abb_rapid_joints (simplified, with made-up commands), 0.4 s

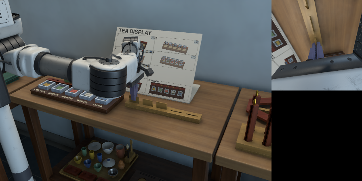R joints 84 86 -97 117 83 -86 114, 630 -184 848, 0 -1 -100, -99 -17 0, 3. Torso joints 648. Base. Camera -128 -781 1377, 70 54 -46, 59 -80 -4
MoveAbsJ [84.0,86.1,-96.5,117.5,83.3,-86.3,114.2], v10, fine, tool0;
g_MoveTo 2.8;
Set_torso [648.1];
Set_base [0.0,0.0,0.0];

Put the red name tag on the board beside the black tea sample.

MoveAbsJ [84.2,89.9,-91.3,118.6,88.9,-89.1,111.3], v150, fine, tool0;
g_MoveTo 0.0;
Set_base [-0.1,0.1,0.0];
